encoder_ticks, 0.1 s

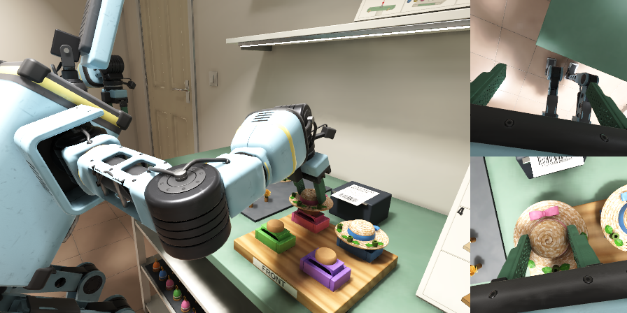R joints 142 95 -93 108 83 -79 23, 476 -559 111, 42 -7 -90, -16 -99 0, 50. L joints 145 53 -74 129 -60 106 -98, 366 215 205, 0 0 -100, 0 -100 0, 110. Torso joints 257. Base. Camera -104 -849 407, 69 65 -31, 68 -73 0
3661,3128,990,3281,2991,1148,2308,50,3699,2648,1208,3511,1360,3254,931,110,257,0,0,2048

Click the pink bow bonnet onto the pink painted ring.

3656,3132,987,3282,2989,1154,2306,40,3699,2648,1208,3511,1360,3254,931,110,257,0,0,2048
